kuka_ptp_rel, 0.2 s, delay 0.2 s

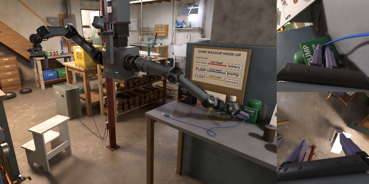R joints 142 17 -144 70 -75 56 -96, 580 -264 358, 5 4 -100, 69 -72 0, 94. L joints -35 87 -77 39 -25 -3 -71, -222 1009 52, -61 69 -38, -3 -51 -86, 13. Torso joints 612. Base. Camera 1192 1329 653, -70 -65 -31, -68 74 -1

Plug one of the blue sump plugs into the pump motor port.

L: GRIP(32.5)
SET_base({forward 0.2, left -0.1, turn_left -0.05})
